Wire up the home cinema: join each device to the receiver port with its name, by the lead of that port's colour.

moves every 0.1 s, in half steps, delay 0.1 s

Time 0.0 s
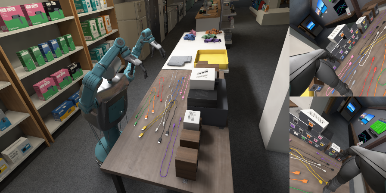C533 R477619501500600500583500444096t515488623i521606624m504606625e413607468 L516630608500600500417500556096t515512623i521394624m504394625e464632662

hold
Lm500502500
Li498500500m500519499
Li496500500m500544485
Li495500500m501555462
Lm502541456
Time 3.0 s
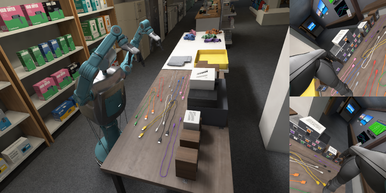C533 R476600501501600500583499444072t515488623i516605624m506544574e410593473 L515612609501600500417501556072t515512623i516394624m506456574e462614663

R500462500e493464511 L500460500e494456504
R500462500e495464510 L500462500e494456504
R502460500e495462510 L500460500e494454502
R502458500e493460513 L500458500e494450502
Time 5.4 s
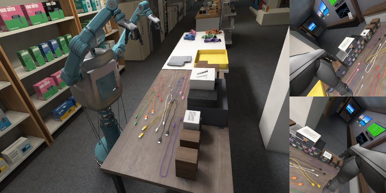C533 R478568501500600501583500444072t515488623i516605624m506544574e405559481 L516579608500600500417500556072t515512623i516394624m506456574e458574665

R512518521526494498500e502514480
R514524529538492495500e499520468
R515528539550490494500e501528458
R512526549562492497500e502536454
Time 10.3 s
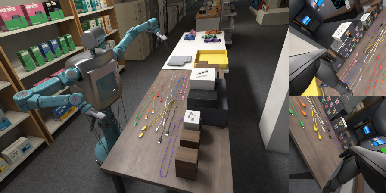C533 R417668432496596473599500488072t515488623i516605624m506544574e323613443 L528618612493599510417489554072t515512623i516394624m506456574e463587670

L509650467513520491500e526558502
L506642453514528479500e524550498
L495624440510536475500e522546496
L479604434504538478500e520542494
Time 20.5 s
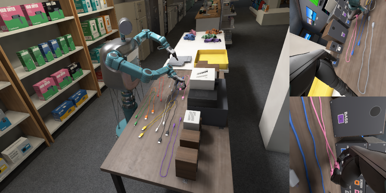C533 R558701575494578438599499489006t517531607i520561608m506543571e487650556 L560668689520596519432500573072t515512623i516394624m506456574e493610756

R484466479500450502500i505473479m500500497e471472410
R484468479500452500500t505528480m500500497e467472416
R484470479500452500500
R484472479500452500500m500500497
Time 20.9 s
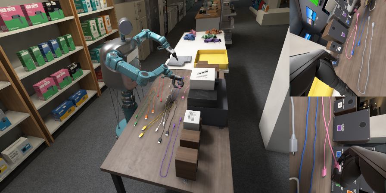C533 R556693571516578439597500526005t517532607i519561609m506544567e481644536 L560668689520596519432500573072t515512623i516394624m506456574e493609756

R484472477500452500500
R484474477500450500500
R484472475500450502500m500501498
R482474475500452502500
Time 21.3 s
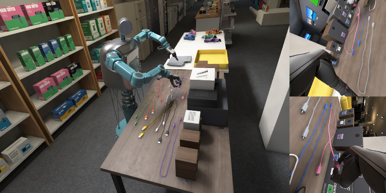C533 R553687567538577449581500559005t518532607i518561609m506544564e471638521 L560668689520596519432500573072t515512623i516394624m506456574e493610756

R482472473500452502500
R480470472500450502500e456436455
R479468470502452500500e459426461
R479468470502460500500e464430471
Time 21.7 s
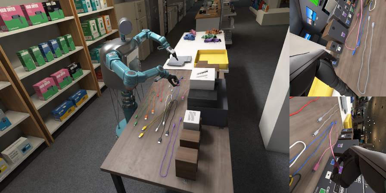C533 R550681562552578465554501584006t518532607i518561609m506545563e461627510 L560668689520596519432500573072t515512623i516394624m506456574e493610756

R484472471502470500500
R493482483500484500500
hold
R500502500500498502500
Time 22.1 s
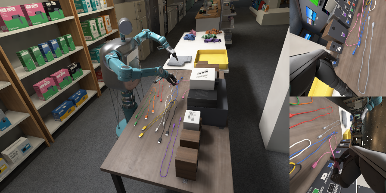C533 R547675557560577479534500594006t518532607i518561609m506545563e455616505 L560668689520596519432500573072t515512623i516394624m506456574e493610756

hold
hold
B500499500
B500491500
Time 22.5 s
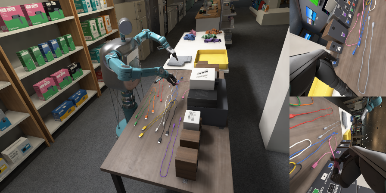C533 R547675557559578479533500594006t518532607i518561609m506545563e455615505 L560668689520596519432500573072t515512623i516394624m506456574e493610756

B499477500
R498500496 B499462500
B499451500
Rt503528479 B499447500
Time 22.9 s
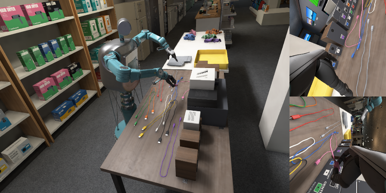C533 R543675549559578479534500594006t518532607i518561609m506545563e452615497 L557668681520596519432500573072t515512623i516394624m506456574e490610748

B498449500
B499457500
B499469500
B500485500
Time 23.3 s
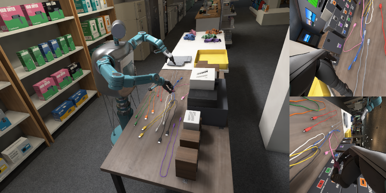C533 R535675527559578479534500594006t518532607i518561609m506545563e444615476 L548668660520596519432500573072t515512623i516394624m506456574e482610727

hold
hold
hold
hold
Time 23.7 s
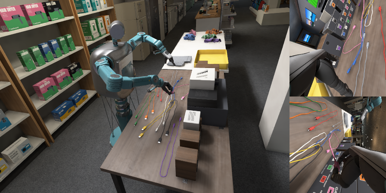C533 R534675524559578479533500594006t518532607i518561609m506545563e443615472 L548668657520596519432500573072t515512623i516394624m506456574e481610724

hold
hold
R516502497
R533504491
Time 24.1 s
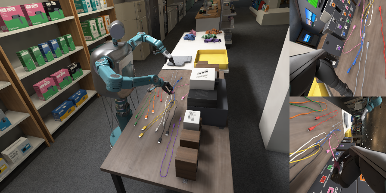C533 R534675524559578479534500594006t518532607i518561609m506545563e443615473 L548668657520596519432500573072t515512623i516394624m506456574e481610724

R549506486
R555506485500498500500
R547506486
R535504489
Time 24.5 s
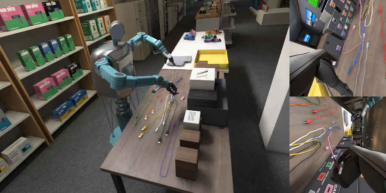C533 R543676522559578480533500594006t518532607i518561609m506545563e449615476 L547668656520596519432500573072t515512623i516394624m506456574e481610724

R520502494t502527480i506472478
hold
hold
hold
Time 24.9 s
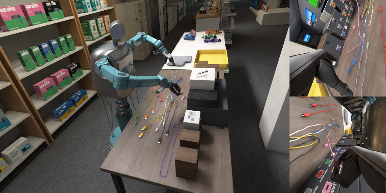C533 R548677521559578480533500594006t518532607i518561609m506545563e452616478 L547668656520596519432500573072t515512623i516394624m506456574e481610724

hold
R507506487498498502500 L498502480502502498500t500495501i500505501
R514514475498498504500 L497502458504506496500t500489501i500511501
R519520466498498504500 L497504436505512494500t500488501i500511501
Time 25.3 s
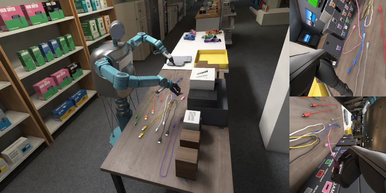C533 R548677520559578479532501595006t517532607i518561609m506545563e452617478 L547668655521596519432500573070t515511623i516396624m506456574e482611723

R521524462498496504500 L498506422507516491500t500489499i499512495
R519526464497496506500 L494506408509520487500t500490494i499513487
R518526470497496506500 L494506400511522483500t500488487i500511487
R517526483498498504500 L494506396512526481500t500491486i500504493
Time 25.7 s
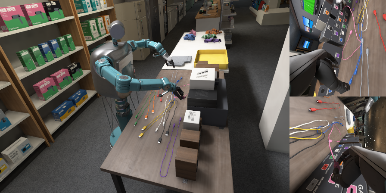C533 R553682512556580480530503595006t517532607i518561609m506545563e455623480 L547669639529593521441500580045t515496623i515414620m506456574e493629715

R515524489498500504500 L493508394512530479500t499497493i500502496
R513516493 L491508392510532477500t499499499i500502498
R514506495 L491508394510532475500t500495500i501507497m500500498
R512502497 L491508394510534473500t500497498i500501500m500501500
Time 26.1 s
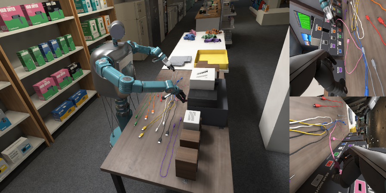C533 R556687509554582479529505596006t517532607i518561609m506545563e458627484 L547671616547585521459500591034t515487611i515420611m506456574e504646697

R510500495 L491506394508536473500t501494498i501504500m500500498e526526428
R508500497 L492508396504536472500t500502498i499496500m500500501
R508498497 L494508396502536472500
R508498497504500498500 L494508396502536472500
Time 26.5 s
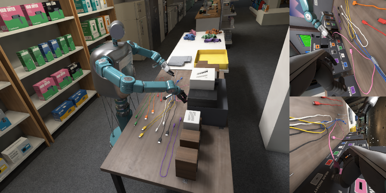C533 R557687509554582479529505596006t517532607i518561609m506545563e459628485 L546671593568572512483500599028t515483610i516424610m506456573e510653681

R510496499506500498500 L495508394500534472500i500499500
R508500499502500498500 L496510396498534474500
R508502501494500500500 L494508396496532474500
R506504498490502503500 L494508398494530476500
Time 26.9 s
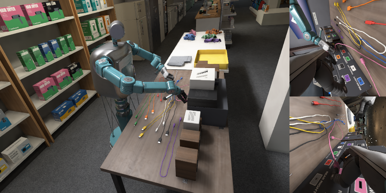C533 R558687509555582481529503596006t518532607i518561609m506545563e459629485 L545673570582557493509500600033t515486609i515420610m506456574e512657667

R506504496490500503500e510484505 L496510396494530478500
R505500494498500500500 L498512398494526480500
R505496492506500498500t501527479 L496512400493522485500
R505498494 L497512410493518489500
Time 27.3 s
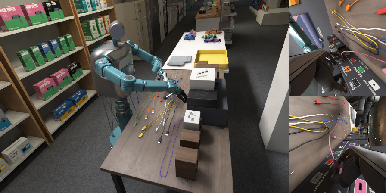C533 R558687509554581477529508595006t518532607i518561609m506545563e460626486 L544674547587542474529499596033t515486609i515420610m506456574e512659653

R508500497 L498512422495514490500e495494442
R510500499500502500500 L499512440e496494450
L500510456e493498458
L500506476
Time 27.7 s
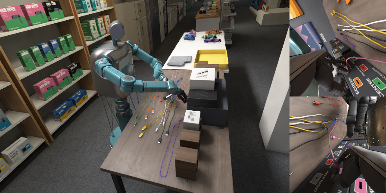C533 R558687508554582479529506596006t518532607i518561609m506545563e460627486 L543675529587534464539500592033t515486609i515420610m506456574e511658640

L501502492
L504502500500502500500
hold
hold
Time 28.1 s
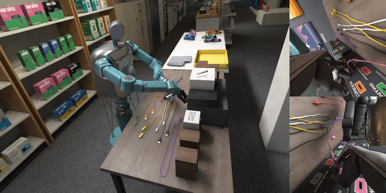C533 R558687508554582479529506596006t518532607i518561609m506545563e460627486 L543676526587534463539500592033t515486609i515420610m506456574e510658637

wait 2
L504502502
hold
L504502500
Rt500527480i506472477
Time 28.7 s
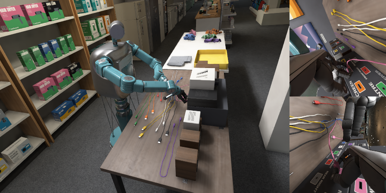C533 R558687508554582479529506596006t518532607i518561609m506545563e460627485 L544676526586534463539500592033t515486609i515420610m506456574e510658638

L502502500
hold
L499504490t501495498i501505498
L496508470500500502500
L496514454t501496498
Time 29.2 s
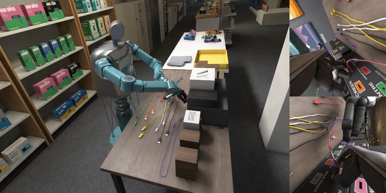C533 R558687508554582479529506596006t518532607i518561609m506545563e460627485 L544677526586534463539500592031t515485609i516421610m506456574e510658637

L502518446t500498499i500503499
L512524451t501496499i501505499
L525528460i501505500e488484455
L532528473t501497500i501505500e497476464
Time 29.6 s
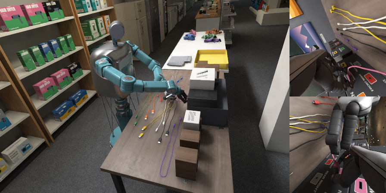C533 R558687508554582479529506596006t518532607i518561609m506545563e460627485 L544680515586535463539500592024t516480607i517427608m506456574e506658626

L533524483t500498500i500505500e502478474
L527520490i500505500e500484480
L521516492t500497500i500505500e501488484
L514510495t501496500i501505500e499492490
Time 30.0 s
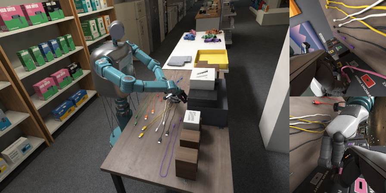C533 R558687508554582479529506596006t518532607i518561609m506545563e460627486 L550685511586535463539500592017t517477606i517433608m506456574e506654620

Lt501496500i501505500e500496496
Lt501496500i501505500
Lt500496500i500505500
L504502500t500496500i500505500
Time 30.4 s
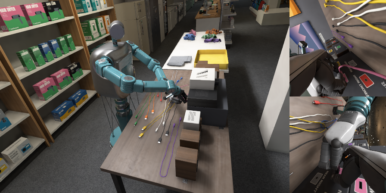C533 R558687508554582479529506596006t518532607i518561609m506545563e460627486 L552686510586535463539500592010t518472606i518439608m506456574e505652619

L506502500t500496500i500505500
L508500497t500496500i501505500
L508500497t500496500i501505500
R510500497 L508502497t500496500i501504500
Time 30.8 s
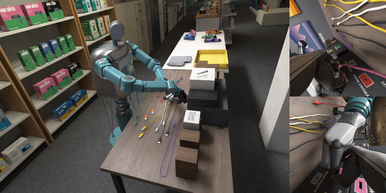C533 R558687508554582479529506596006t518532607i518561609m506545563e460627486 L552686510586535463539500592002t518467607i519445608m506456574e505652618

L508502497t500496500i500503500
L510502497t500496500i499500500
R512500497 L512502497t501496497i501505497
L512502497t502484490i504516489m500500497
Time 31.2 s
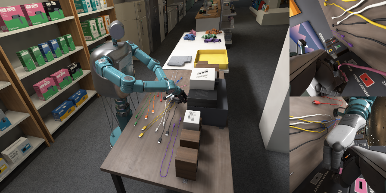C533 R558688508554582479529506596006t518532607i518561609m506545563e460627486 L553686510586535463540500592000t518464607i519448608m506456574e505651617

L512502497t504475481i506524480
L512502499t504472479i506526477m500500497
Rt499527479 Lt504472478m500500497
R510500499 Lt504471478i507526476m500500497
Lm500500497
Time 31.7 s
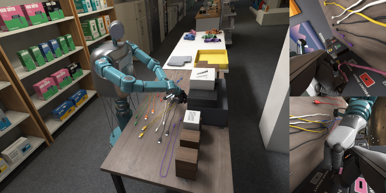C533 R558688508554581479529505596006t518532607i518561609m506545563e460627486 L554686509586535463540500592000t518464607i519448608m506456570e505651616

Lt504471477i507527475m500500497
R508500501 L510502501
R502500502 L504502504m500500497
R498498504 L502502504
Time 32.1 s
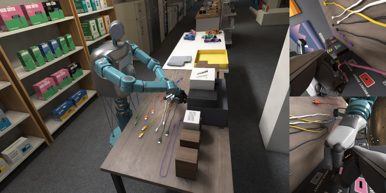C533 R558688508554581479529505595006t517532607i518561609m506545563e460627486 L554686509586535463540500592000t518464607i519448609m506456566e505651617

R496496504 L500498504m500500497e506496505
R498494504 Le506494502
R502494502 L506498502
R504494504 L508500501i508528473m500499499
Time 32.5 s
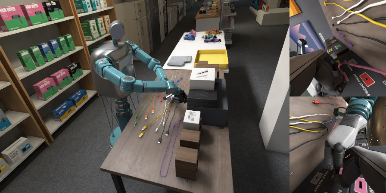C533 R558687508554581479530505595005t517532608i518561609m506545563e460627485 L553686510586535463540500592000t517463607i519447609m506456563e506651618

L510500501
R504496504
R504494502
L510500499
R506496500 L510502497
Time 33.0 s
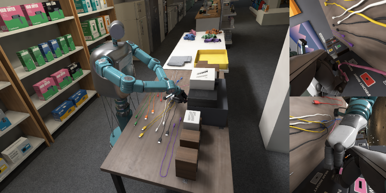C533 R558687508554582479529505595005t517532608i518561609m506545563e460627485 L553686510586535463540500592000t517463607i519447609m506455563e506650617

hold
R506498502 L512504499
R508498501
R510496501 L514502499
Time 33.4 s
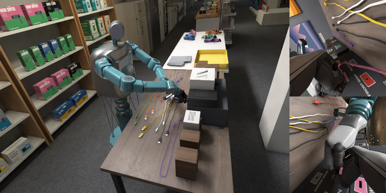C533 R558687508554582479529505595005t517532608i518561609m506545563e460627486 L553686509586535463540500592000t517463607i519447609m506455563e506650617

L516500499
R512496499
L518502499
R512496499
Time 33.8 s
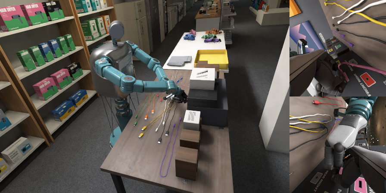C533 R558687508554582479529505596005t517532608i518561609m506545563e460628486 L553686509586535463540500592000t517463607i519447609m506455563e506650617

hold
hold
R506496502 L508502503
R500496504 L502502504
R498500502 L498506502
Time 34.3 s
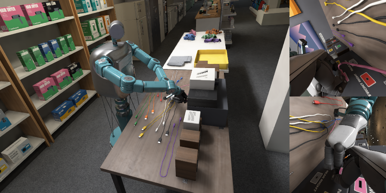C533 R558687508554582479529505596005t517532608i518561609m506545563e460627486 L553685509586535463540500592000t517462607i519447610m506455563e506650617

R498502500 L498508500
R500502498 L502506498
R504500498 L504504498
R506498500 L506502500
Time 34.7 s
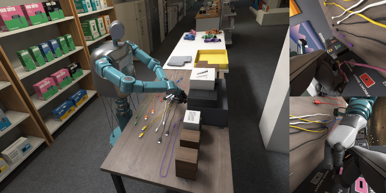C533 R558688508554581479529505595005t516533608i518561609m506545563e460628485 L553686509586535463540500592000t516461606i519447610m506455563e505651617

L508502499
R506498500
R506496498 L508500497
R506496496
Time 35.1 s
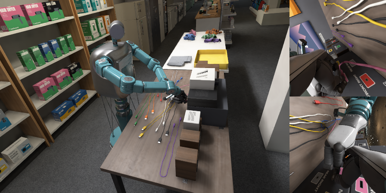C533 R558688508554581479529505596005t516532608i518561609m506545563e460628485 L553686509586535463540500592000t516461606i519447610m506455563e505651617

R506498496 L508502497
R508500495 L508504497
R508500497 L510504497
R510500497
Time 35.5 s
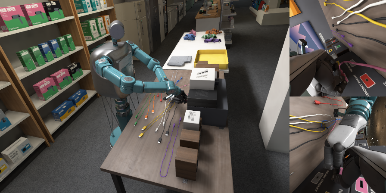C533 R558688508554581480529505596005t516533608i518561609m506545563e460628486 L553686509586535463540500592000t516461606i519447610m506455563e505651616

R512498497 L512502497
L514500497
R514498495
L516502497
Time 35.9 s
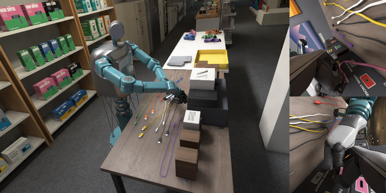C533 R558688508554582480529505596005t516532608i519561608m506545563e460628486 L553686509586535463540500592000t517461606i519447610m506455563e505650616

Rt501527478i505472479
hold
hold
R506498500 L508502501
R500498502 L500502506
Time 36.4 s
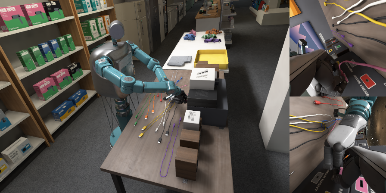C533 R558688508554582480528505596005t516532608i519561608m506545563e460629486 L553686509586535462540500592000t517461605i519447610m506455563e505650616

R501498508 L501502510
R503500510 L505502514t506475481i507524477
R505500510i505471477 L507502509
R509500507 L508502505t506475480
